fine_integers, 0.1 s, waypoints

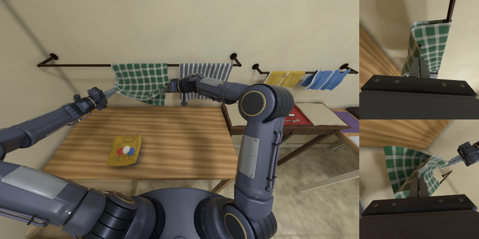R 630 99 1189, 39 81 -45, -66 58 48, 2. L 624 383 1185, 89 -45 -13, 4 -21 98, 2. Base. Head 0 49. Camera 51 2 1597, 66 0 -75, 0 -100 0
62966,9895,118888,-6078,21180,10186,193,62395,38283,118534,16054,8089,9356,220,0,0,0,2,8512

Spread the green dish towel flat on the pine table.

60545,9928,122255,-6013,21782,10559,0,59932,38244,121968,16452,8978,9017,0,63,-32,1,-19,8506
